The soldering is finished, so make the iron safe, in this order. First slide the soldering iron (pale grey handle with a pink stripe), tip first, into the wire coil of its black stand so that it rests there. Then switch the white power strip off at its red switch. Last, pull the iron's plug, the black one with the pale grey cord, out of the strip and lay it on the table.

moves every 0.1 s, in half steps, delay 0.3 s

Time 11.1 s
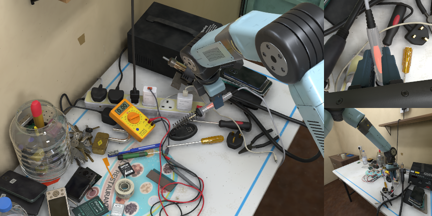C548 R549791514528595513542500409017e566659431

hold
hold
hold
hold
hold
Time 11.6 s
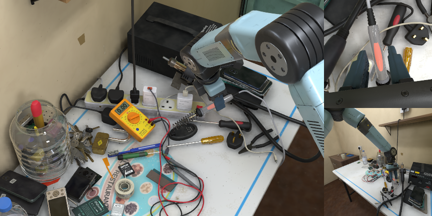C548 R549790514528595513542500409034e566659432

R494474497
R485448494500496500495
R479436496498482501500
R478442501498468501492
R482458508498454501500
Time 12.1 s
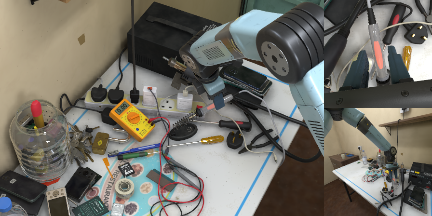C548 R548787513528595513542500409034e567659431

R482476512498446501500
R485488515497442502500
R484492513497442504495
R487496514497442504500
R487504514497444504497
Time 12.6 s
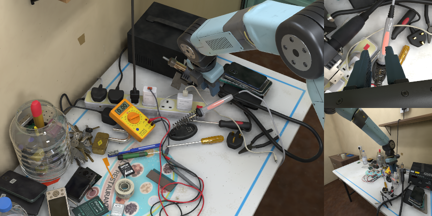C548 R543777514522595520568499427026e574652427

R492526518499444503500
R496550521498448501500
R498566522498464501500
R500570521499482503500
R502564515
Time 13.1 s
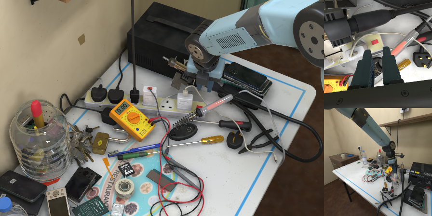C548 R539780519507596526597500476018e582651432

R503552514
R502528508500500500500
R502508503
hold
hold
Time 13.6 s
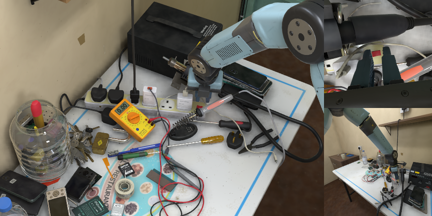C548 R539797523503597526599500488018e580659443

R501510502
R500522504
R501526506
R501520506
R500514504
R499510503
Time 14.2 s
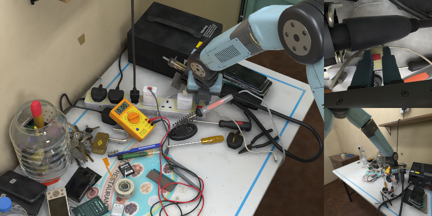C548 R539800524503597525599500488018e579661445

hold
R503500501
hold
hold
R502474495e500486484
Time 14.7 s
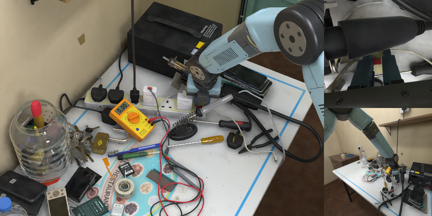C548 R539803525503597525599500488019e578664447

R499446487
R497416479
R495404475500502500505
R483402469498506501500
R463414463497512502511
R436444458495522503500
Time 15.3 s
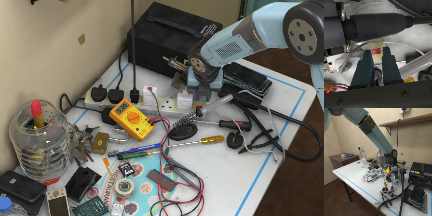C548 R539791522503597526599500488018e580658442

R414474456493530504510
R402494456490532503500
R401496457491534505509
R401498457491534505500
R400498460491534505504
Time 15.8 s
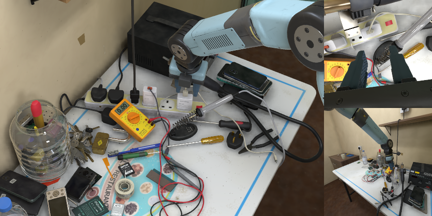C548 R524776511505598521595502470041e579651431

R399500467491534505500
R395502476492532507505
R395506488492530507500
R394508499493528504504
R397512512495524503500
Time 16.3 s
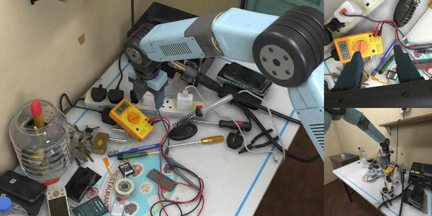C548 R500776501506599513583502445052e565659429

R398514522496522505500
R403516535496522505500
R411520545496520505500
R435526564496514505500
R464530584497510502500
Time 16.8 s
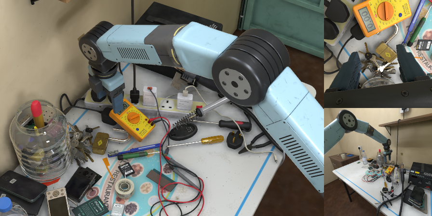C548 R472779502505600506567501426061e548676433

R498530599498506501500
R517532596
R521532575
R513534543
R505520518
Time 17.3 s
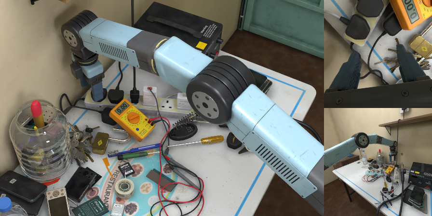C548 R458786519504600501558499418061e538706447

R504504507
hold
hold
hold
R494522506
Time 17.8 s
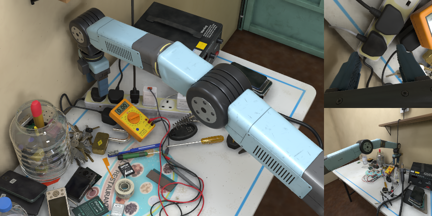C548 R461793530503600502558499418061e539719454

R490546510
R492558507
R497542504
R500524500
hold
R500496500
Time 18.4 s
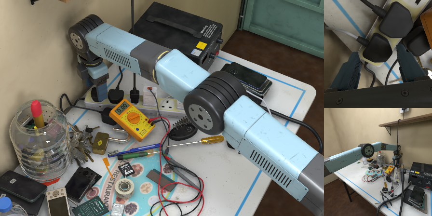C548 R459799531503600502558499418061e538727455

R501498502500500500460
R501498502500500500460
R502496499501500502460
R502498499501500502460
R500496500500500500490
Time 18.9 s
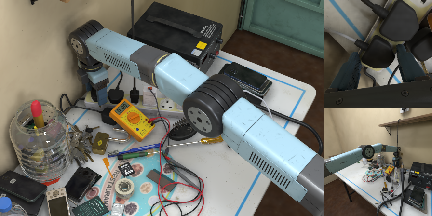C548 R459804531503600502558499418061e538729456

R501496502500500500490
R501496502500500500490
hold
hold
hold
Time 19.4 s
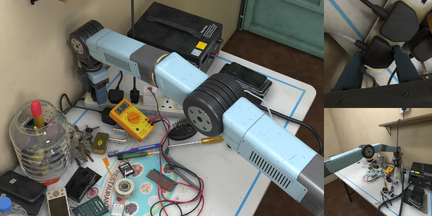C548 R459804531503600502558500418051e538728456

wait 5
R501494502505500513500
R503492501509500525500
R504490500510500531500
R504490500511500533500
R504490500509502525500
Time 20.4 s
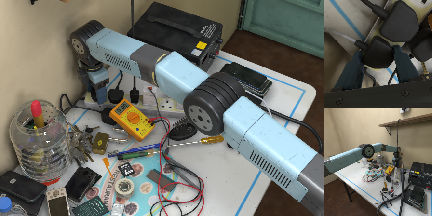C548 R459804531502600502558500418051e539724455

hold
R499496498501502497500
R497496499496502489500
R497496499495502482500
R499494503494502481500
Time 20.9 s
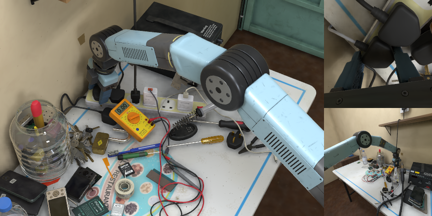C548 R460803531480598509556519419051e546704455

R498494501493500479500
R498494501493500479500
R497494502493500479500
R500494500495500482500
R502496499
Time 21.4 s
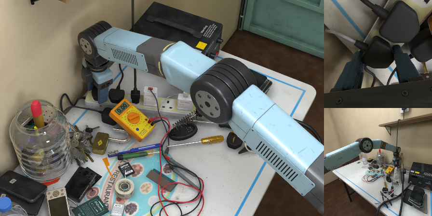C548 R459803531495600504557506418051e541717455

R501490502501500502500
R504492503504500511500
R503492498507500517500
R503490498509500520500
R503492498509498520500
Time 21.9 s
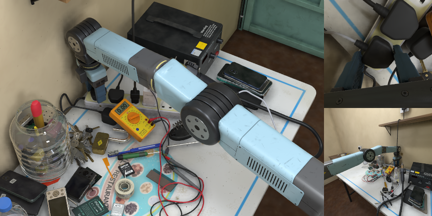C548 R459803532506600501557497418051e537735456

R504490500509498520500
R503492498507500521500
R502492499507500521500
hold
hold
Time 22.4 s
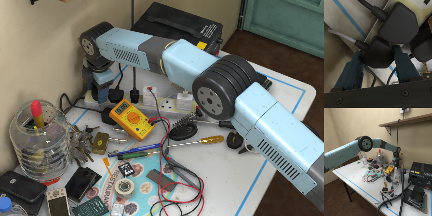C548 R459803532489599507557512418051e543711454

R500496500498502497500
R500494500496502489500
R500496500494502481500
R498494501493502479500
R498496501494500481500
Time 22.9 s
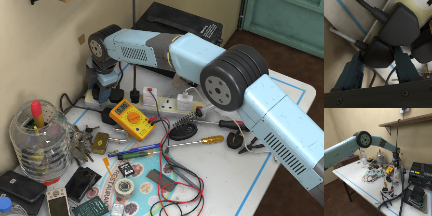C548 R460802531482598509556518419051e546705454

R498496501494500481500
R499494503493500479500
R500494500496500484500
R502496499498500492500
R501490502502500503500
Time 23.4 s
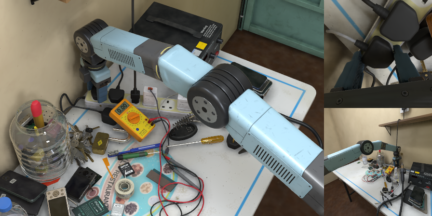C548 R459802531499600503557502418051e539722455

R503496501504500511500
R503488498508500518500
R504492500509500520500
R503490498509500520500
R503492498508500518500
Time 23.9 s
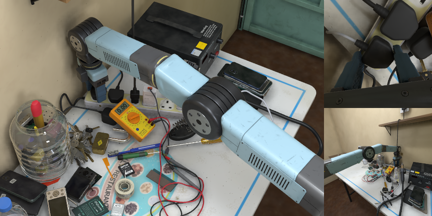C548 R459802532504600501557498418051e538728456

R502492499508500518500
R502492499506500519500e521446493
R502490499506500515500
R503492501503500505500
R501496502499500494500
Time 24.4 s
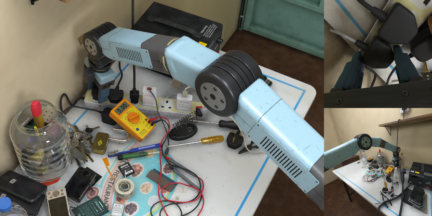C548 R459802531486599508556515419051e544708454

R501496502494502485500
R498496501494500481500
R498494501494500481500
R498494501494502481500
R498496501494502481500
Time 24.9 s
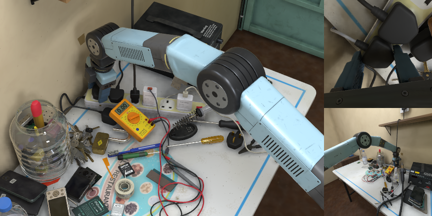C548 R460801531486599508556514419051e544707454

R498496501493500479500
R500496500494500485500
R502496499
R501492502501500506500
R503494501505500513500
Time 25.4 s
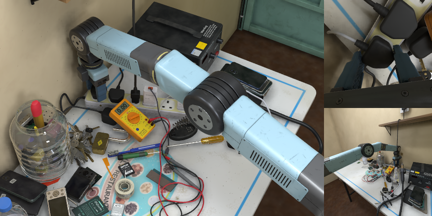C548 R459801532504600502558499418051e537730455

R503492498508500518500
R503492498507500521500
R504492500506500519500
R504492500506500519500
R502492499508500518500
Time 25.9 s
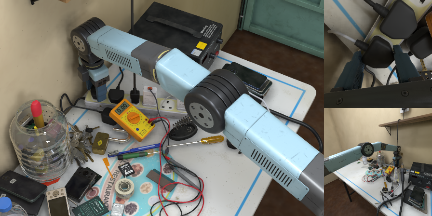C548 R459801532499600503558504418051e539721455

R502492499508500518500
hold
hold
R500498500498500492500
R500498500494500485500
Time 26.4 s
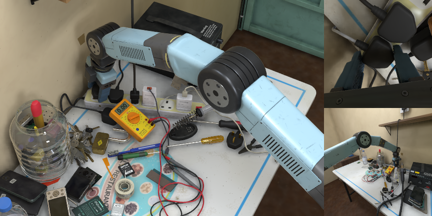C548 R459801531481598509556518419051e545704453

R500498500491502480500
R501498502493502479500
R501500502493500479500
R501498502493500479500
R501498502493500479500
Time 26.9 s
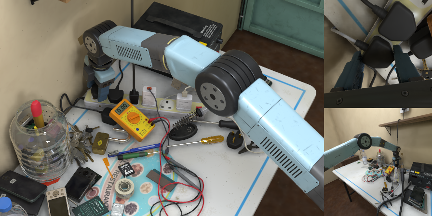C548 R459800531488599506556512418051e543710454

R502498499496500484500
R502500499498500492500
R502494499500500500500
R501494502501500506500
R502492499502500508500
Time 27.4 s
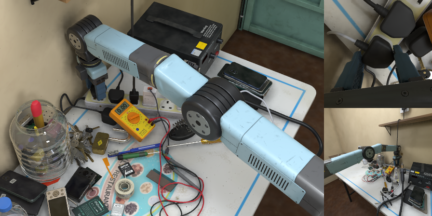C548 R459800532506600501557498418051e537733456

R502494499
hold
hold
hold
hold
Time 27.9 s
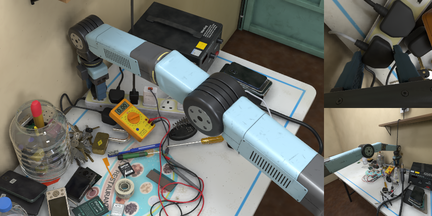C548 R459800531503600502557500418051e538727455

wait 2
R501472497500498500500
R499450494500494500500
R491450480501484502500
R485474465500472500500
R480486456500466500500
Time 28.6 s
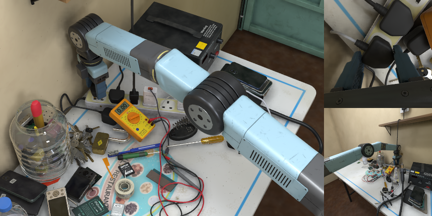C548 R459797531503600502558500419051e538726455

R480494456500464500500
R482494455500464500500
R482496455500464500500
R479500454500464500500
R481512458500466500500
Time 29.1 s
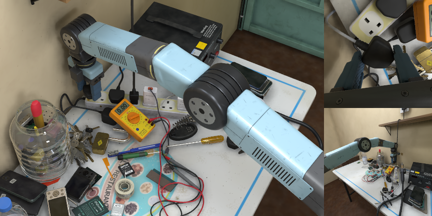C548 R455792522502600503578500437051e537715450

R487532468500476500500
R493552483500486500500
R498554492500492500500
R499540498
R500526500
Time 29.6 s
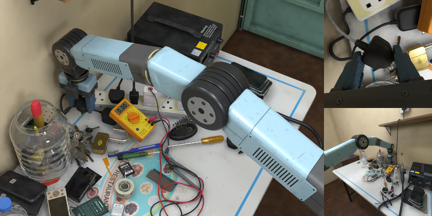C548 R451795512502600503591500460051e536709445

R500522500
R502508499
R502500499
hold
hold
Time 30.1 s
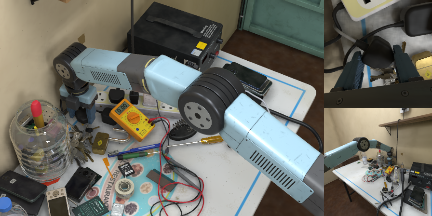C548 R450806511502600503593500463051e534714446

hold
R501498502500500500513
hold
hold
R502496499
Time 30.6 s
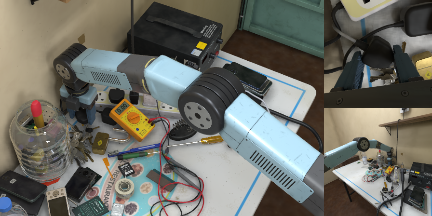C548 R450807511501600503593500463051e534714446

R502490499
R500468500
R502444499
R507420492
R514408483
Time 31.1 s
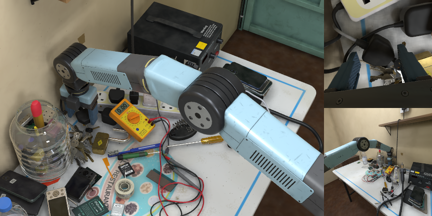C548 R450806511502600503593500463064e534714446

R520404475
R523414471
R520430475
R514452483
R508476493
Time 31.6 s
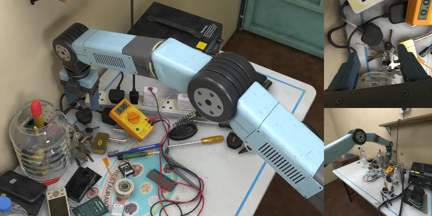C548 R453785507501600504593500463064e538699442

R503490498
hold
hold
hold
hold
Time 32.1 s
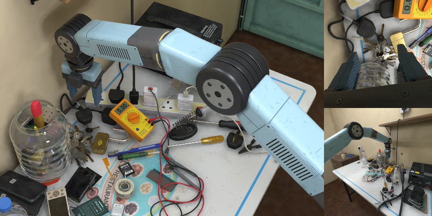C548 R456777504501600503593500463064e542690439

hold
hold
hold
hold
hold
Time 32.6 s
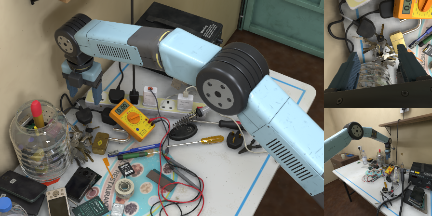C548 R456777504502600503593500463064e542690439

hold
hold
hold
hold
hold
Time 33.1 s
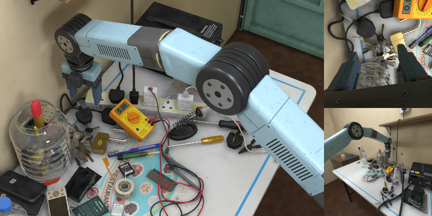C548 R456777504502600503593500463064e542690439

hold
hold
hold
hold
hold
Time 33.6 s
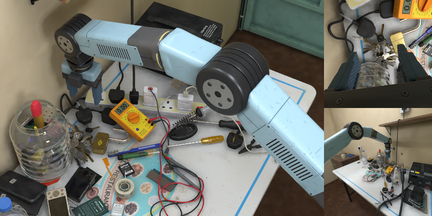C548 R456777504502600503593500463064e542690439

hold
hold
hold
hold
hold
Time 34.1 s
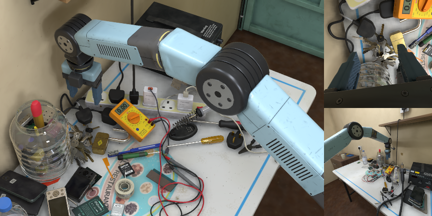C548 R456777504502600503593500463064e542690439

hold
hold
hold
hold
hold
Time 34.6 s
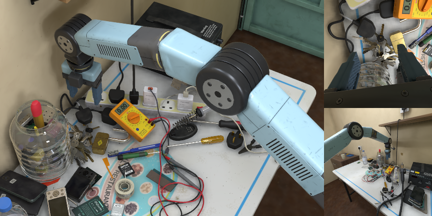C548 R456777504502600503593500463064e542690439

done
